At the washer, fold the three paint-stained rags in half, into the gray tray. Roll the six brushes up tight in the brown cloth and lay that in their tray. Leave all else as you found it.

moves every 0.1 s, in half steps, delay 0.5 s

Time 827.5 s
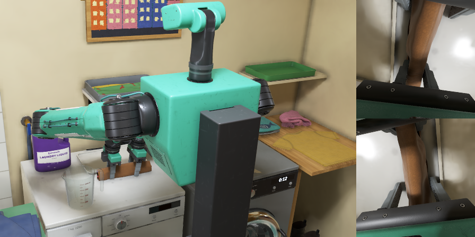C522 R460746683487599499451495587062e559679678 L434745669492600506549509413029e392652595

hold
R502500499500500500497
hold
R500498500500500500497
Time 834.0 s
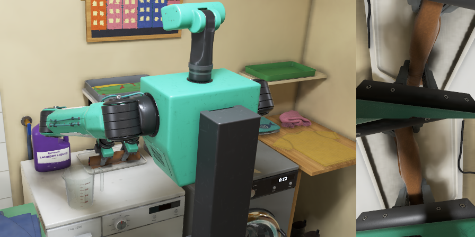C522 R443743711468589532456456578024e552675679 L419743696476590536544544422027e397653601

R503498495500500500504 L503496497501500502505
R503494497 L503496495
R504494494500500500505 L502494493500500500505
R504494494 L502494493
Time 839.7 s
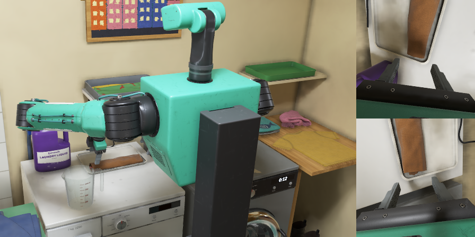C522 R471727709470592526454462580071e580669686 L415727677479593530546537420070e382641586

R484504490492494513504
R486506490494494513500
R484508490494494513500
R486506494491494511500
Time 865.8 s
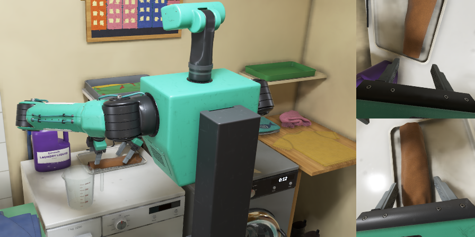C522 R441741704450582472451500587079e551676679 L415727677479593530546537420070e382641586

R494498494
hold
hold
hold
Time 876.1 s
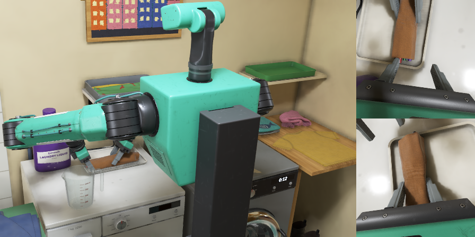C522 R432744699451582469451503587044e539675674 L411736674528588539548522415070e377650569

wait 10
R504494499502500499500 L501496497
R504492499503500501500 L501496497502500499500
R504490499503500503500 L499494496
R504490499503500503497 L496494495501500497500
R504488499505500503496 L496494495
R504488499504500501509 L496496495e500498500
R504488499504500501497 L496494495501502497500e499496503
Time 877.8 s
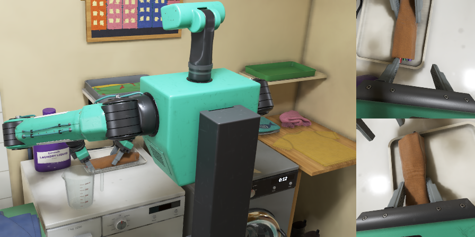C522 R432744699452582469451503587044e539675675 L411736674528588539548522415070e377650569

R504490499503500503500 L497492497
R504492499503500503497 L499494496
R504492499 L499496496
R504494499503500501497
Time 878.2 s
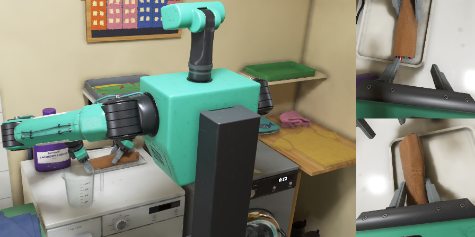C522 R432742699450582472450500587040e542675676 L409735673529587540549522416070e377651567

L501498497
R502498499500500500497
hold
R504498499500500500497
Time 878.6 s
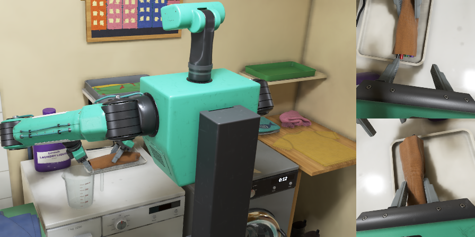C522 R432740699449582474451497587035e544675676 L408734673531586540548522415070e376649567

hold
R504498499
hold
hold
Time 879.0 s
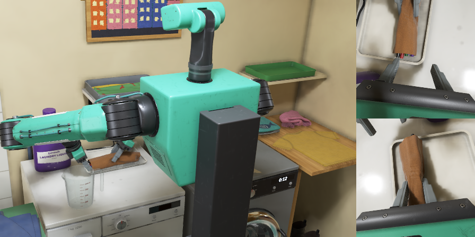C522 R432740699449582475451496587030e544675677 L408734672531586540548522415070e376649566

hold
R502500499497500499500
R501502502495500497500
R501504502492500496500
R501504502492500496500
R501506502494500496500
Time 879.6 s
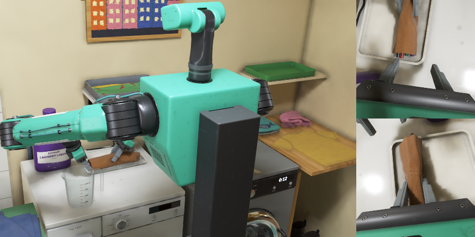C522 R432740699449582474451496587028e544675677 L408734672531586540548522415070e376649566

R503498497502500499500
hold
hold
hold
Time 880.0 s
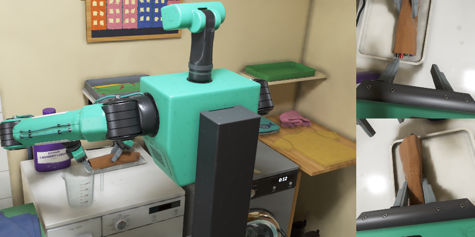C522 R432740700451582471451501587028e542674676 L408734672531586540548522415070e376649566

hold
hold
R503502497497500499504
R504504499496500499509
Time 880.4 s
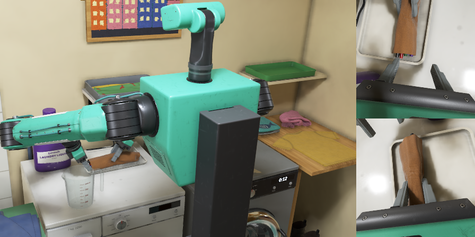C522 R432740700451582471451501587028e541674676 L408734673531586540548522415070e376649567

R502502499
R500500500497500499505
R500500500
R501502502498500501504
R503502501498500501500
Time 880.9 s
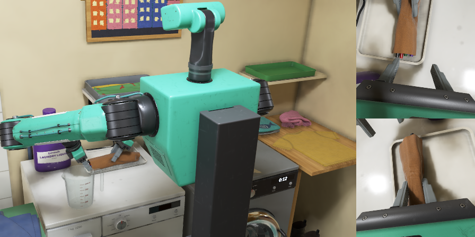C522 R432740700452582471451502587032e541674676 L408734672531586540548522415070e376649566

R503502501497500499505
R503502501497500499500
R500502500497500499505
R500500500497500499500
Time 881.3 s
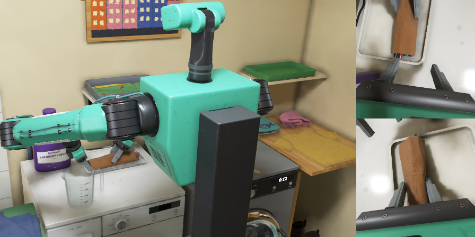C522 R432741700452582469451504587042e539674675 L408734672531586540548522415070e376649566

R500498500498500501504
R504498501503500501500
R504496499505500503504
R506494498506500504500
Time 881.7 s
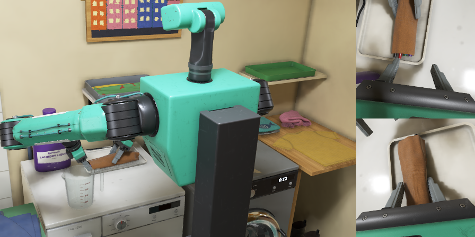C522 R431742701453582467451506587051e537673674 L408734672531586540548522415070e376649566

R506496498506500504505
R504496499508500504500
R502494499508500504504
R504494499508500504500
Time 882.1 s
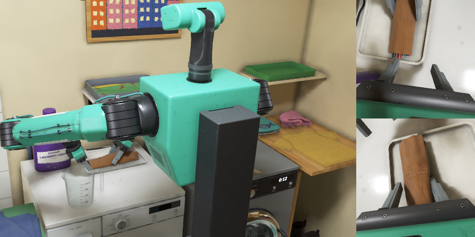C522 R431743701453582466450507587060e535673674 L408734672531586540548522415070e376649566

R504494499506500504505
R504494499506500504500
R504496499506500504500
hold
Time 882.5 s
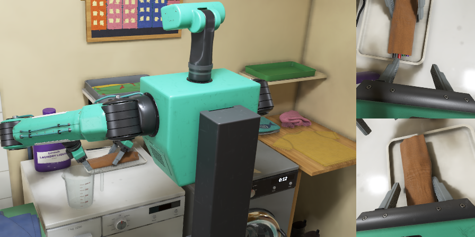C522 R431743701451582470450501587069e539674675 L408734672531586540548522415070e376649566

R504498499502500499500
hold
hold
R504496499 L506498500501500502500
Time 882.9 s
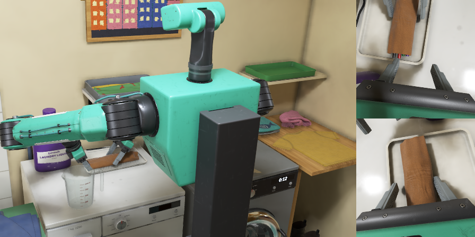C522 R431742701448582474450496587078e542675675 L408734672531586540548522415070e376649566

R506496500503500501500 L509496503501500504503
R509494501504500501500 L515496508501498504500
R511494501504500501503 L520496508502498506500
R511494503504500501500 L520496510502500506500
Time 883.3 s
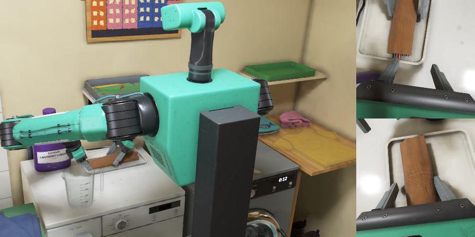C522 R431742701448582476450494587078e543675676 L408734672531586540548522415070e376649566

R511496503506500500500 L520496510502500506504
R511496503506502500500 L520496510502498506500
R509496501504500501500 L520496508502498508500
R511496501504500501500 L520498508502498508500
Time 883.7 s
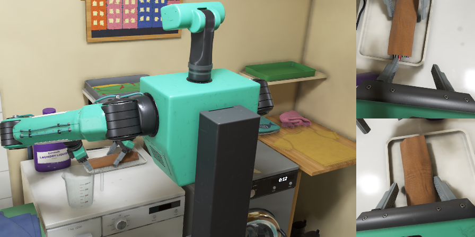C522 R432742701448582477450493586078e544676676 L409734673529587541548523416073e376649567

R511494501506500500503 L520498508502498506504
R511494503506500498500 L518496511502500506500
R509496503506500498500 L514498512502500506500
R509496503504502499500 L511500515500498506500
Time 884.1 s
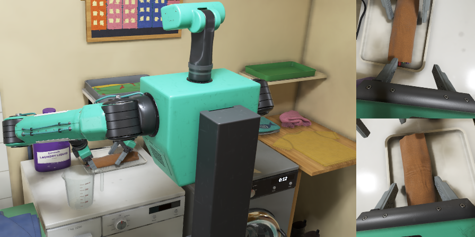C522 R434741702447583481451489586081e547676677 L413734676525587542548526416077e377649570

R512498505503502497500 L509502516499498504503e512496530
R514498506505500496500 L510502518499498504500e514498529
R513498506505500496500 L508502518499498504500
R512496505503502497500 L509502516499498504500
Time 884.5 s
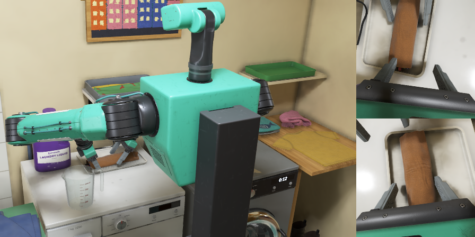C522 R435740703448584484450486586081e550675678 L416734678521588543547530417081e378649573

R512498505503502497500 L507502517500498506503
R512498505505500496500 L508502518
R512498505505500496500 L508502518499500504500
R512496505505500496500 L507502517499498504500
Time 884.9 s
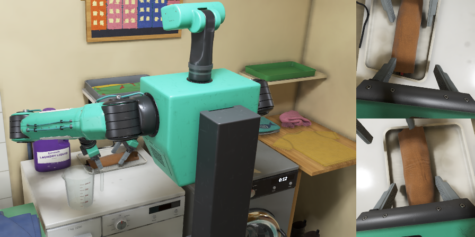C522 R438740704450585487451484586084e551675679 L418734682517588543547531418084e380648578

R512498505503502497503 L507504517499498504500
R512498505503502495500 L507506515
R512500505503500495500 L507506515496500501503
R510498505503500495500 L505506515494500502500
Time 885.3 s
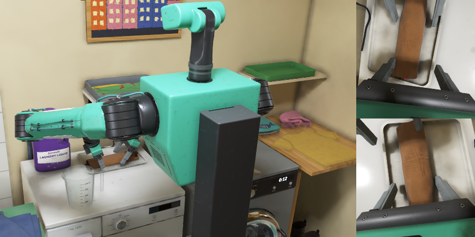C522 R440740705452587490451483585084e553674680 L420735686513589543547533418087e382649582

R510500505501502496500 L507506517496498501500
R510500505501502496500 L507508515496498501500
R510500505501500496500e491490505 L504508513496500499500
R508498504501500496500 L504504511496500499500
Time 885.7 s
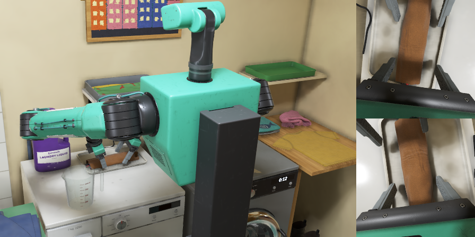C522 R442740707454589493451482585087e554673681 L421737690511590543547533418087e385650586

R508498504 L502502508
R504498499501500497500 L503500503
hold
hold
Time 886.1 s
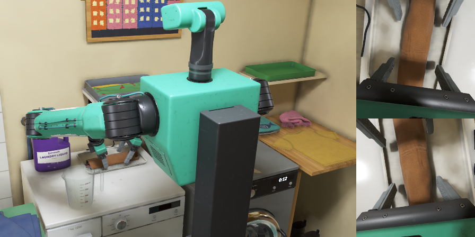C522 R444741708457590494451483586087e554672681 L422739693510591539547531417090e389651591

hold
hold
hold
R502498499 L502498499
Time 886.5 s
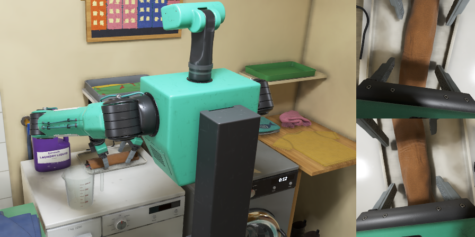C522 R445741709460591494451484586087e553671682 L422740696510592538547529417090e391652593

R502500499498500501500 L502500499497500499500
R502500499497500499497 L500502500493500498497
R501502497497500497500 L500504500491500497500
R500502500495500497500 L500506500490500495497
R500504500495500497500 L500508500492500494500
R502504499495500497497 L500506500492500494500
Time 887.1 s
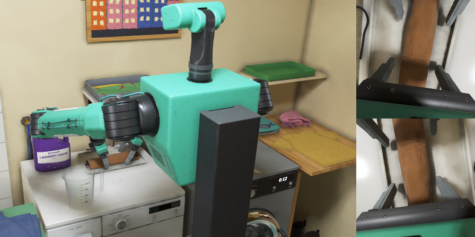C522 R445741709460591494451484586087e553671682 L422740696510592537547528417090e391652594

R501504497495500497500 L500504500490500495500
R501502497495500497500 L502504499490500495500
R502504499495500497500 L502506499490500495500
R502504499495500497500 L501508497490500495497
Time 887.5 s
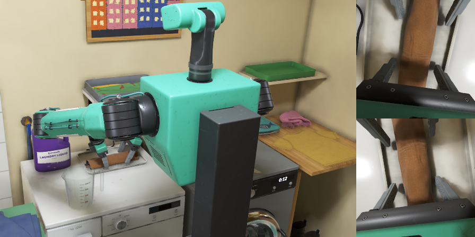C522 R445742710461592491451487586084e551671682 L422742696514594531548521415084e393652596

R501504497494500496500 L501508497490500495500
R501502497494500496500 L503506497490500495500
R501502497 L501502497492498496500
R501500497497500499500 L501500497495500497500
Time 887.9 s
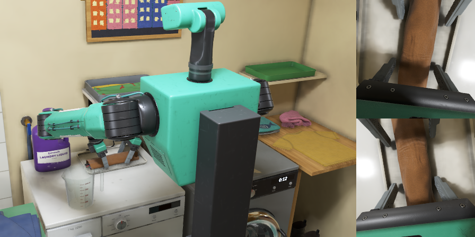C522 R444743710463592488450492586081e549671681 L422743696518595524549513414084e396654598

hold
hold
hold
hold
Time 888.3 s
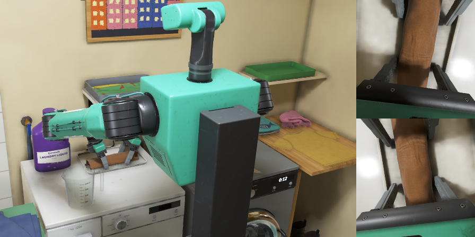C522 R444744710466593484450497587081e546670680 L422745696522596517549504413081e399656601

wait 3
R503498497500500500497 L501498496501500502497
R504498494500500500496 L502498493501500502496
R506498492 L504498492500500500497
R506498492500500500497 L504498494
R506500494 L504498494500500500497e504496505
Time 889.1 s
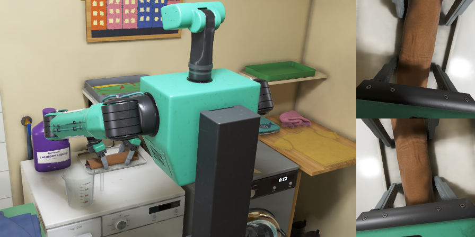C522 R444745709466593483450498587081e545670680 L422745696523596516549503413081e400656602

R504498494501500502497 L504498492
R504498494 L504498492500500500497
R504498492500500500497 L506498492
R504498492 L504498494500500500497
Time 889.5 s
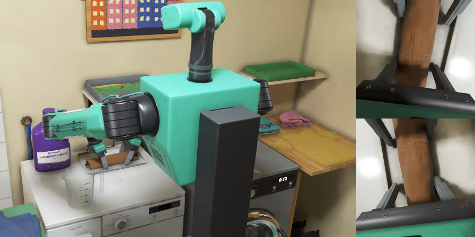C522 R445745709466593483450498587074e546671680 L422746695522596516549503413075e399656601

R503496495500500500497 L503498495
R503498495 L503498495500500500497
R503498495500500500497 L503498495
R504498494 L504498494500500500497
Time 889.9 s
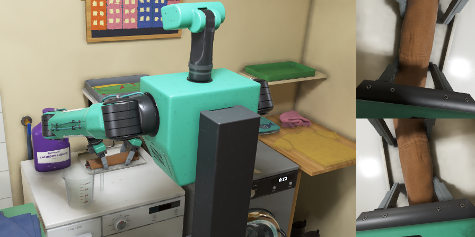C522 R446745708466592483450497587068e547671680 L422746694522596516549503413069e399655601

R504496494500500500497
L503498495500500500497
R503498497500500500497 L503498495
R503498497 L503498495500500500497
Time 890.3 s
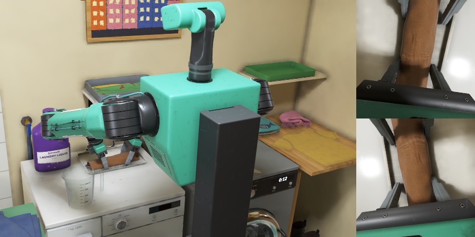C522 R446745707466593483450497587062e548672680 L423746694522596516549503413063e398655600

R504498494500500500497 L503498495
L503498495500500500497
R503498497500500500497
L501498497500500500497
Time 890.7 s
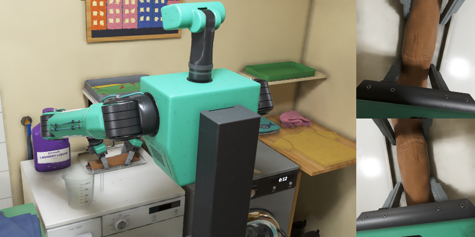C522 R446745706466593483450498587056e549672680 L423746693522596516549503413057e398655600

R502498499500500500497
hold
R501498497500500500497
hold
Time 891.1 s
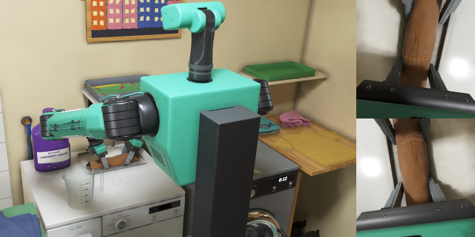C522 R447745706466593483450498587051e549672680 L423746692522596516549503413052e397655599

R501498497500500500497
L502498499500498500497
R501498497502500499497 L502498499500498500496
hold
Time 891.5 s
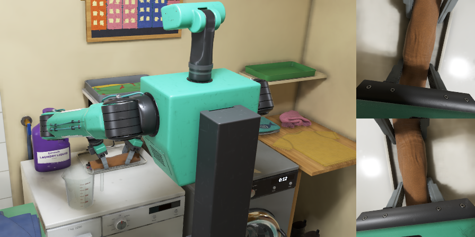C522 R447745706466593483450498587045e549672680 L423746692522596515549503413050e397655599

R502496499501500502497 L501498497503500501497
hold
R501498497 L501498497500500500500
L502498499500500500497
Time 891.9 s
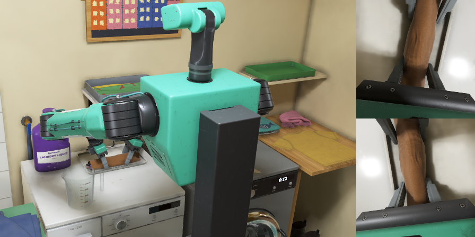C522 R447745706466593483450498587039e549672680 L423746693522596516550502413046e397655599

R501498497500500500506 L502498499500500500500
hold
R500498500500500500510 L500498500500500500511
R501496502 L500496500
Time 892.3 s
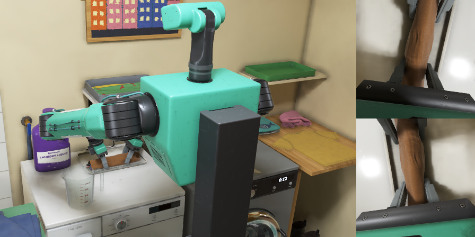C522 R447745706466592483450497587037e550672680 L423746692522596516550504413043e397655599

R501494502502500499509 L501496502503500501520
R501496502503500501500 L499496503
R499496503503500501507 L498496501503500501508
R501496502503500501500 L500494500503500501500
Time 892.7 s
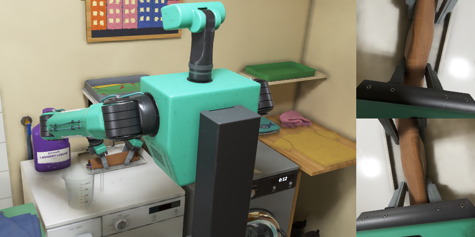C522 R447745706466592483450497587052e550672680 L423746693522596516549503413041e397655599

R500494500505500503503 L501494502505500503500
R500492500508500506500 L501492502508500506500
R500490500513500506500 L500490500513500506504
R502490499515500508500 L499488498513500508500
